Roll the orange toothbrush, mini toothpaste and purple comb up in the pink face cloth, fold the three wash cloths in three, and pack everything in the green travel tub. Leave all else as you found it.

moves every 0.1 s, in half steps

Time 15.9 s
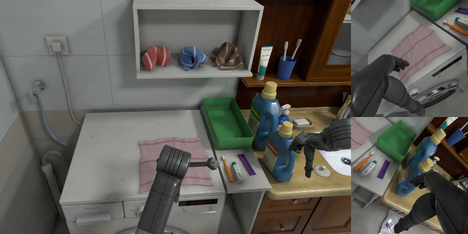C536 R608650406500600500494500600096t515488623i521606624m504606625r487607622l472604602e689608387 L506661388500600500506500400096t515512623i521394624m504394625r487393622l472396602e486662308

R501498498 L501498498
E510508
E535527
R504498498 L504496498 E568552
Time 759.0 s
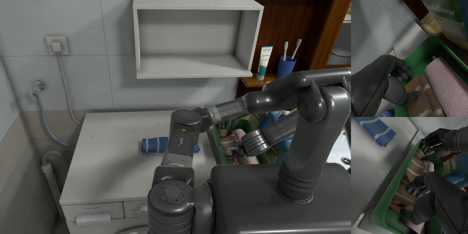C536 R568683433512599500491501600041t515519624i521575625m504575626r488575622l472576609e633596415 L565682486485599499509500400037t515479624i521427625m504428625r488427622l472426609e512625411

hold
hold
hold
R500488494498500501500 L499488498
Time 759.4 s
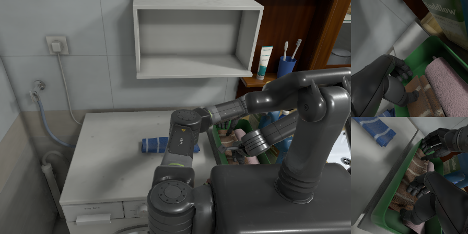C536 R568683433512599499491502600041t515519624i521575625m504575626r488575622l472576609e633596415 L564682486485599499509500400037t515479624i521427625m504428625r488427622l472426609e512625411

R500478492 L498478499
R499468489497500503500 L498466501
R498462491497500503500 L496462501
R497460495499498504500e516472488 L495458497501500498500
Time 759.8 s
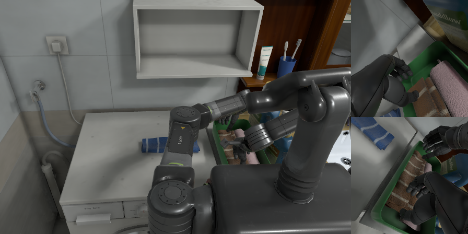C536 R568676431510600497491504600041t515519624i521575625m504575626r488575622l472576609e636593414 L564676486485599499509500400037t515479624i521427625m504428625r488427622l472426609e512622412

R496458499501498504500 L494458492501498496500
R494458498503498505500 L492458490502498494500
R494458500505498505500 L492458492502498494500
R494466500505498505500 L492466492
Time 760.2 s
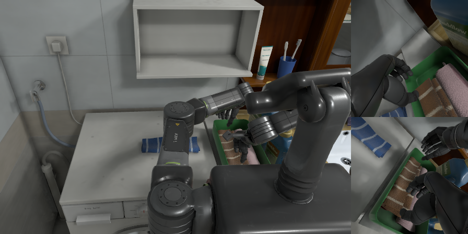C536 R567668432506600500489501599041t515519624i521575625m504575626r488575622l472576609e639588411 L563667485489599500510501401037t515479624i521427625m504428625r488427622l472426609e507618412

R496472501 L494474492499498498500
L495484495
R499494498 L499492498501500498500
hold
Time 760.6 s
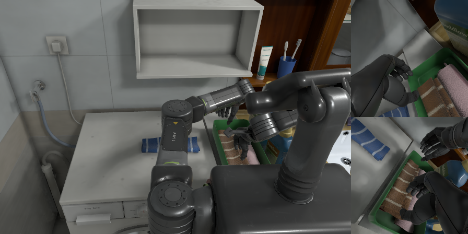C536 R567666432505600500489500599041t515519624i521575625m504575626r488575622l472576609e640587410 L562665484490600499511500401037t515479624i521427625m504428625r488427622l472426609e506617412

hold
hold
hold
R498498499
R496498499
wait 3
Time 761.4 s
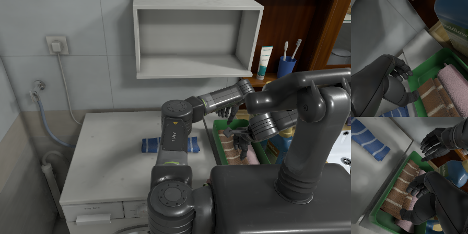C536 R566666432505600500489500599041t515519624i521575625m504575626r488575622l472576609e640587410 L562665484490600499511500401037t515479624i521427625m504428625r488427622l472426609e506617412

R496498499502498501500r500501500l500501500 L491498496500498500500t500502500i500498500m500498500r500498500l500497500
R491496502502494501500 L481496493500494500500e484492498
R484496504501486502500 L463496490499488498500m500498500r500498500
R477496509501480502500 L446494486499482496500
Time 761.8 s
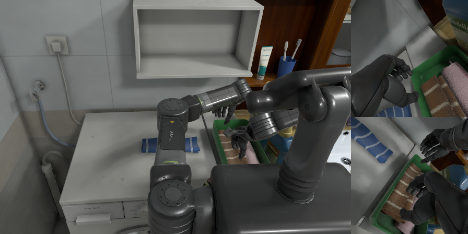C536 R564665433504600502482499598041t515519624i521575625m504575626r488575622l472577609e640587410 L557665483491600498517500401040t515481624i521425625m504426625r488425622l472423609e502616412

R470496511501474502500 L428498481497476495500
R465494514501468504500e504504499 L416494480497472495500
R463494517503466505500e506502500 L408494478497468495500
R463494517503464505500 L409494476497468495500
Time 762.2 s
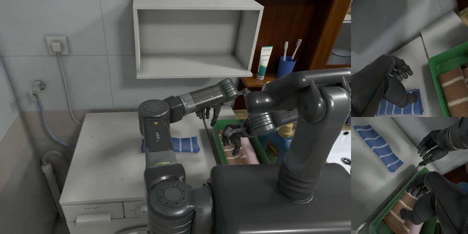C536 R557665436500600503460497592041t515519624i521575625m504575626r488575622l472577609e641588410 L540664479496600495538497407040t515481624i521425625m504425625r488425622l472423609e489617411

R462496519503464505500 L411496477497468495500e438496486
R463500523503466505500 L413502477497468495500e442498485
R463502530503466505500 L413506477497466495500e446502484
R467506533501466504500 L415510476495464495500
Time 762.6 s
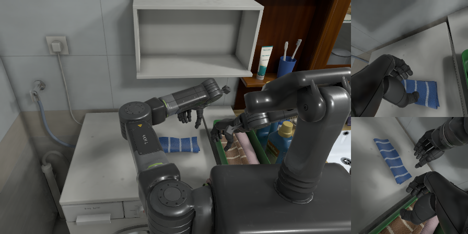C536 R549665442497600504438495578041t515519624i521575625m504575626r488575622l472577609e640590412 L522665474501600493559494419040t515481624i521425625m504425625r488425622l472423609e475617407

R468506537501464504500 L417510478497462495500
R467508539503464503500 L417512478497464495500
R468508537505466503500 L419514477497464495500
R468508537503466505500 L417514477498464493500
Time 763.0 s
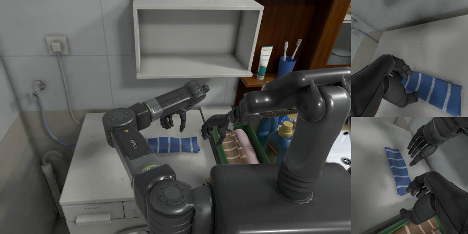C536 R541667450493600504420492560041t515519624i521575625m504575626r488575622l472577609e636593414 L504668470508599493578490438040t515481624i521425625m504425625r488425622l472423609e465619403

R467506539503464505500 L417512477498464493500e453506473
R467506539505464503500 L419512477497464495500e459504475
R468510537505464503500 L428514483499462496500e470508480
R474516537503464505500 L437518488499464496500e479510484
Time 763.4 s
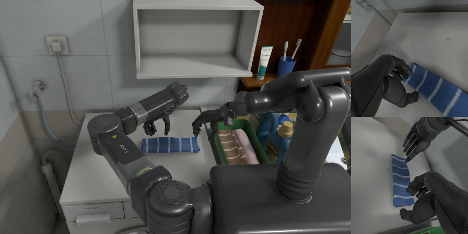C536 R534670459489599504408489537041t515519624i521575625m504575626r488575622l472577609e631602417 L488672466514599495591485461040t515481624i521425625m504425625r488425622l472423609e456621397

R481524534503464505500 L447522497499464496500
R486530531503464505500 L456524501499464496500
R486534529502466507500 L462526503499464498500
R487534528502466507500 L462524503499464498500
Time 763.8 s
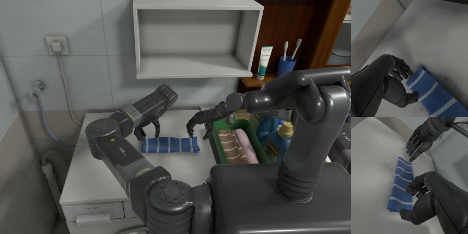C536 R530676466485599501402485513041t515519624i521575625m504575626r488575622l472577609e624620419 L479678466518598498597482487040t515481624i521425625m504425625r488425622l472423609e454624395

R490530524503470505500 L468522502499470498500
R491524518503476503500 L475516502501476498500
R495516511501482502500 L485510500501482498500
R498508506501490502500 L492504500500490500500
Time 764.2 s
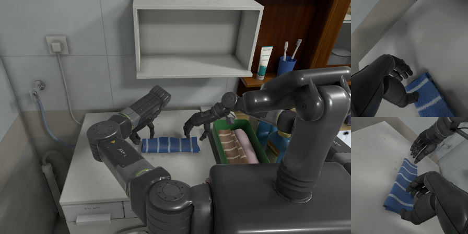C536 R528681470482598499402482498041t515519624i521575625m504575626r488575622l472577609e614629418 L474681467520598500598480502040t515481624i521425625m504425625r488425622l472423609e455626396

L498500499500496500500
hold
hold
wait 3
R504496499 L502496499
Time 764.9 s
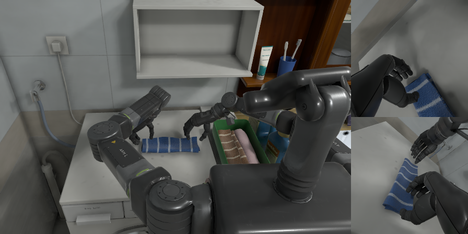C536 R528682470482598500402482497041t515519624i521575625m504575626r488575622l472577609e613630418 L473682467520598501598480504040t515481624i521425625m504425625r488425622l472423609e455627396

L504496499
R504496499
hold
hold
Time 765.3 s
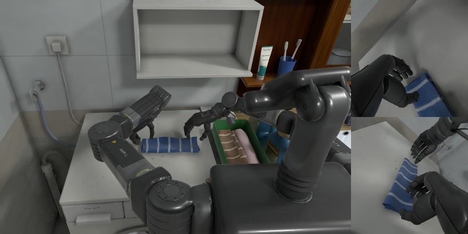C536 R528682470482598500402482497041t515519624i521575625m504575626r488575622l472577609e613630418 L473681467520598501598480504040t515481624i521425625m504425625r488425622l472423609e455627396

hold
R502510499 L503508497
R501522498 L505520497
R501530496500498500500 L505528497
R501528496 L504526499
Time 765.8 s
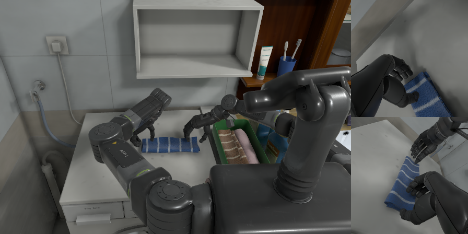C536 R528686470482598499402482496041t515519624i521575625m504575626r488575622l472577609e612632418 L474685467520598501598480504040t515481624i521425625m504425625r488425622l472423609e456629396

R501528498 L504526499
R501526498e486510498 L505522497
R501516498 L503514497e503502503
hold
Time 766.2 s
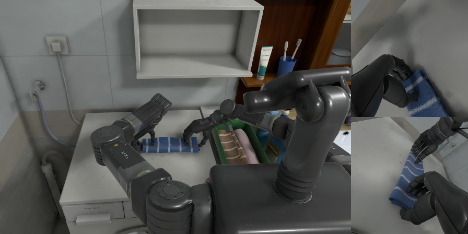C536 R528691470482598499402482496040t515519624i521575625m504575626r488575622l472577609e610634417 L474691467520598501598480504040t515481624i521425625m504425625r488425622l472423609e457631396

hold
hold
R503498497
Rm499501499
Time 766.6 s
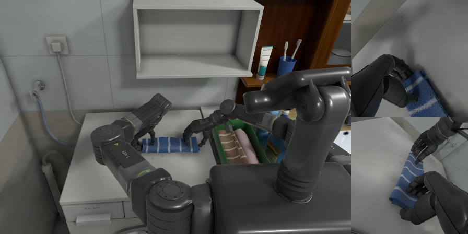C536 R528691470482598499402482496040t515519624i521574625m504575626r488575622l472577609e610634417 L474690467520598501598480504041t515481624i521425625m504425625r488425622l472423609e457630396

Rt500505500i500496500m500494499r500495500l500495500 Lt500495500i500504500m500505500r500505500l500506500
Rm500495500 L502498499501500498500
R501498498499500502500i500496500r500495500l500495500 Lt500495500i500504500m500505500r500505500
R501498498499500504500t500504500i500496500m500496500r500495500l500495500 L502498499501500496500t500496500i500504500m500505500r500505500l500505500
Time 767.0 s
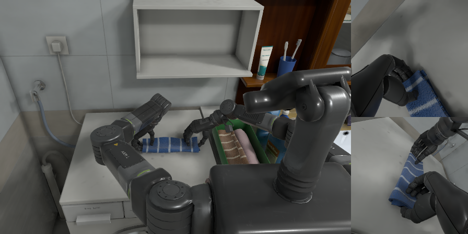C536 R527691470481598499402481496032t515523624i521571625m504571625r488570622l472572609e610634417 L474690467521598501598479504032t515477624i521429625m504430625r488430622l472428609e456630396

R502500499501500504500i500496500m500495500r500495500l500495500 L503498497500500494500t500496500i500504500m500505500r500505500l500505500
R502500499501500504500t500503500i500496500m500495500r500495500l500495500 L503498497500500494500t500496500i500504500m500505500r500505500l500505500
Rt500504500i500495500m500495500r500494500l500495500 L502496499500500494500t500496500i500504500m500506500r500505500l500505500
R501498496499500504500t500504500i500495500m500494500r500494500l500495500 L502496499502500494500t500495500i500504500m500506500r500505500l500505500
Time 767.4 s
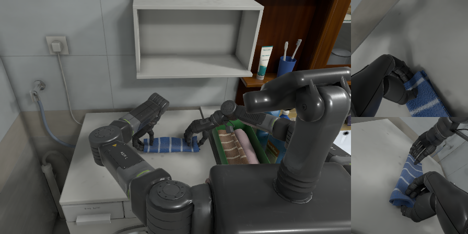C536 R527691470478598499402478496024t515527624i521567625m504566626r488564622l472566609e610636417 L475690467526597501596474504022t515473625i521434625m504437626r488436622l472435609e456630395

Rt500504500i500495500m500494500r500494500l500495500 L502498499502500494500t500495500i500504500m500506500r500505500l500505500
R502500499501500504500t500504500i500495500m500494500r500494500l500495500 L505498497500500494500t500495500i500504500m500506500r500505500l500505500
R502500499501500504500t500505500i500495500m500494499r500494500l500495500 L504498499500500494500t500495500i500504501m500506500r500505500l500505500
R502500499501502504500t500505500i500494500m500494499r500494500l500495500 L502498499502500494500t500494499i500504500m500506499r500505500l500505500
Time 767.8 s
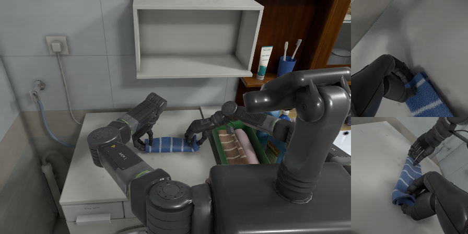C536 R527691470475597499403475496016t515530625i521562626m504560626r487557622l472560609e611637417 L475691467530595501595470504012t515468625i521438626m504443626r488442622l472441609e455631395

R502500499499502504500t500505500i500494500m500494500r500494499l501495500 L502498499502500494500t500494500i500505500m500507499r500505500l500505500
R501502498499500504500t500506500i500493500m500494500r500494499l501495500 L502498499500500494500t500494499i500507499m500506499r500505500l500505500
Rt500507499i500492499m500493499r500494499l500495500 L502498499500500494500t500494500m500506500r500506500l500505500
R503502497499500502500t500504499i500491499m500492499r500494500l500495500 Lt500493499i500506499m500506499r500506500l500505500
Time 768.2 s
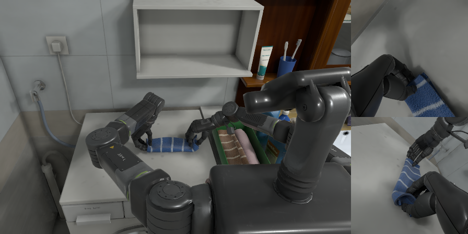C536 R526691470473596499404473496010t515532625i521558627m504556627r487551622l472554609e611638417 L476690467535594501594465503005t515466625i521444626m504448626r487449622l472447609e454631394

Rt500505499i500493499m500497499r500496500l500496500 L502498499501500498500t500497499i500506500m500506499r500505500l500505500
Rt501513497i499492497m500496498l500497500
R502504499t501521494i499489495m501494496r501498499l500497500 Li500507499
Rt502525492i499487494m501492496 Lt500494499i500504499m501502499
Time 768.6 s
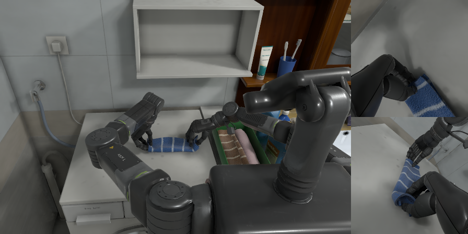C536 R526691470472596499404472496008t515533625i522556626m504556626r487549622l472550609e611638416 L476690467535594501594465503003t515468625i521448626m503451626r487452622l472451609e454631394

Ri499486495 Lt501487497i499506498m501504498
Lt501480494i499508496m501505497
Lt502476492i499511496m501507497
R502496494 L503492497
R501484490501502496500 L504480493499504504500
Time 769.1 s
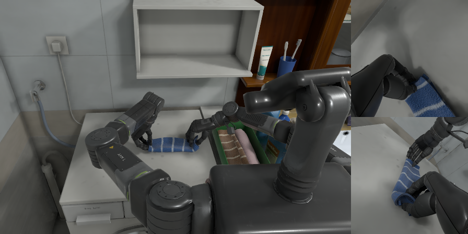C536 R526690470473596499404473496008t515533625i522556627m504556626r488550622l472549609e612638417 L476690467535594501594465503000t515465625i521449626m505451627r487453622l472451609e454631394

R502472486502504494500 L504468491500506506500m500508496
R500462485502506494500 L506464491500506506500
R500462485499506496500 L507464489501506504500
R500462485499504496500 L507466489500506506500
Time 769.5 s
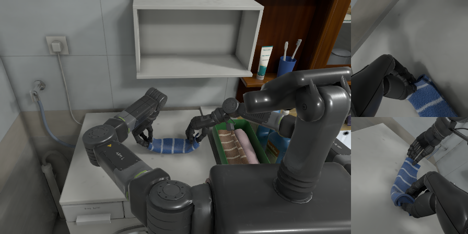C536 R526684467477597500403477500007t515533625i522555627m504555626r488550622l472549609e616633418 L477683465531595500595469499000t515465625i521449626m504451627r487453622l472451609e452628393

R501470490 L506472493501506504500t502478492
R502484494501502498500 L503484497
hold
hold
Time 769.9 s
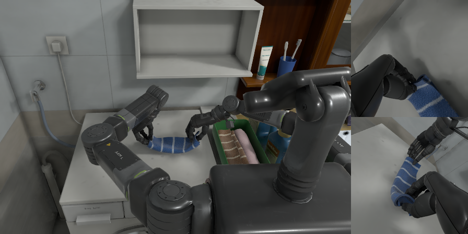C536 R526681467478598501402478501007t515533625i522555626m504555626r488550622l472549609e618630418 L477680465530595499595470497000t515465625i521449626m504451627r487453622l472451609e452627393

hold
L503498497
R503496497 L503496497
R503492495 L505492497
R507486489500502500500e512482503 L507486498499502502500
R512480485501504498500e522476502 L510480494499504502500
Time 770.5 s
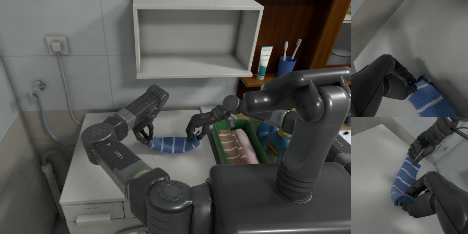C536 R526680466478598500402478502007t515533625i522555626m504555626r488550622l472549609e619628419 L477679465530596499595470496000t515465625i521449626m504451627r487453622l472451609e452627393

R518474480501508498500 L512474493499506502500
R520466472501510498500 L516466494499508502500
R523462467499510498500r500497499 L522462495501512502500
R526460463499512498500 L528460497501514502500e506478508
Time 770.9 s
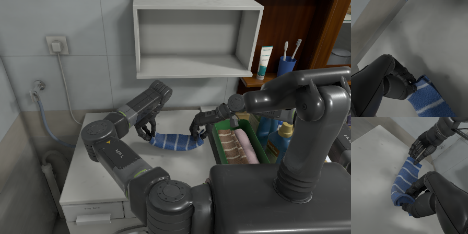C536 R530674461480598502402480508007t514533625i522555626m504555626r487550622l472549609e628622418 L480673464528596497595472491000t515465625i521449626m504451627r487453622l472451609e452624394

R530464464499516496500 L531462500501516502500
R532466465499518496500 L534466503499518504500
R532470465499520496500e541434486 L540470506499520504500
R532474463499524498500e533426484 L543472509499522504500
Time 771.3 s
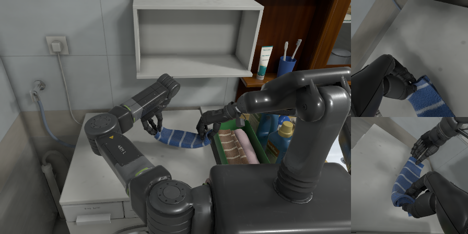C536 R537667454483599504404483520007t514533625i522555626m504555626r487549622l472549609e638609416 L487667465525597494594474478000t516465625i522449626m504451627r487453622l472451609e455620396

R532474465499526498500 L547474510501524504500
R534474465499526498500 L549474511501526504500
R534478465497526495500 L553478512501526504500
R533482467497528495500 L554478514499526504500
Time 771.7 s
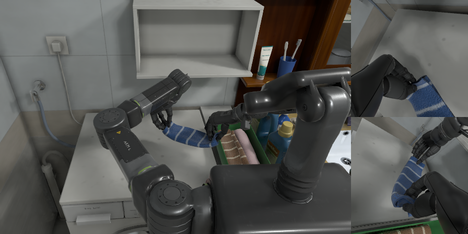C536 R544662447487599506409485538007t513532625i522554626m504555626r487549622l472549609e643594412 L497662467521597490589477461000t516465625i522449626m504451627r487453622l472451609e461618400

R531484469497530497500 L556482515499528504500
R528488470497530497500 L556488515501528504500e538484520
R527490474499528498500 L556490516501528504500
R526492480499528498500 L555492518501526504500
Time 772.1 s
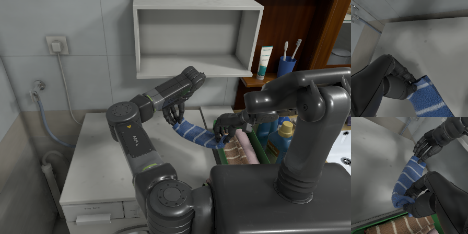C536 R550660441490599507418488556007t512532625i522554626m504555626r487549622l472549609e646586407 L508659471515598485580479444000t516464625i522449626m504452626r487453622l472451609e469615405

R525496482499528498500 L556498516501526504500
R525498484499526498500 L558498517503526505500
R522498485499526498500e507498496 L558496517503526505500
R522498485497526497500e505494495 L558496515501526504500
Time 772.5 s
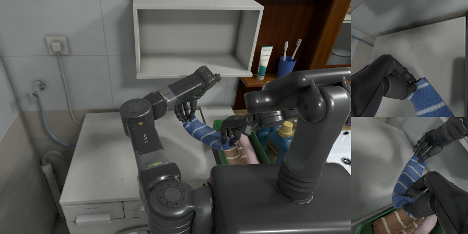C536 R555660438493599508430489571007t511532625i522554626m504555626r487549623l472549609e650587406 L520659475508598484569483430000t517464625i522449626m504452626r487453622l472451609e478614408

R522498485497526497500e501494496 L558498515501526504500
R521498485499526496500e498498499 L559498513503526505500
R519498489499526496500e498492499 L559496513503526505500
R519500489499526498500 L559498513503526503500
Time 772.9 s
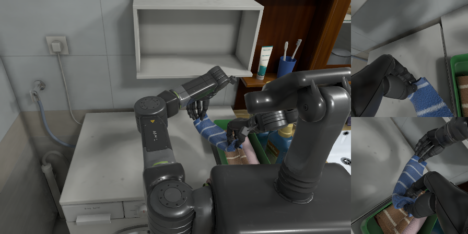C536 R560660436496600508445492583007t510532625i522553626m504555626r487549623l472549609e650586406 L533659478501599483555485417000t517464625i522449626m504453626r487453622l472451609e488613411

R517498490499526498500 L559498511503526503500
R517498490499526496500 L560498509503526503500
R517498492499526496500 L558498509503524503500m501505497
R515500491499526496500 L558500509501526502500
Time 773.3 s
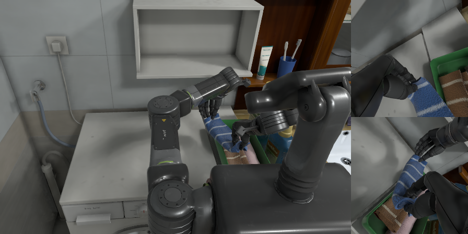C536 R564660434500600507461493592006t509533625i522553626m504555626r487549623l472549609e648585406 L545659481496599485538488409000t517464625i522449626m504453626r487453622l472451609e497613412

R514504493499526496500 L558504509501526504500
R514510495499524496500e480496507 L556508508503526503500e547498502
R511516497499524496500e477498510 L552514507503524503500
R508516500499522496500e474502512 L546514506501520502500
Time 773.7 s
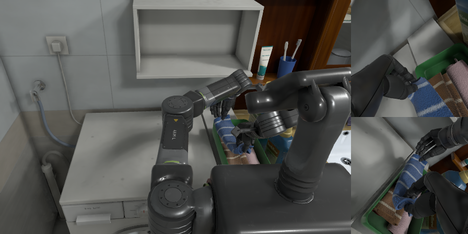C536 R568662434504600506478494597006t509533625i522553626m504555626r487549623l472549609e644584407 L557661484491599487521489403000t518464625i522449626m504454625r487453622l472451609e507613412

R506516500501518496500 L538514504502518501500
R504512499501514496500 L530512504502514501500
R502508499501510496500 L520508501502510501500
R502504501499508498500 L513504499502506501500
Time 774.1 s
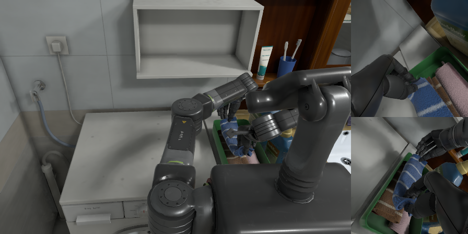C536 R569665434507600506489494599006t508533625i522552626m504555626r487549622l472549609e641585409 L564664485488599489511490401000t518464625i522449626m504454625r487453622l472451609e513615412

R501502498 L506502500
L502500499500502500500
hold
hold
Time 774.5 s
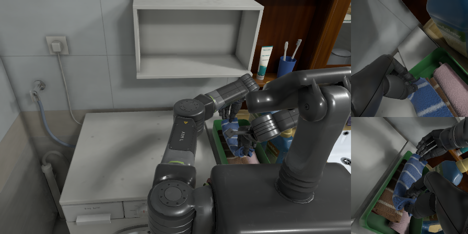C536 R570666435507600506491495599006t508533625i522552626m504555626r487549622l472549609e640585410 L565665485488599489509490401000t518464625i522449626m504454625r487453622l472451609e515615412

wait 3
R495498497 L494498498
hold
hold
L497496497
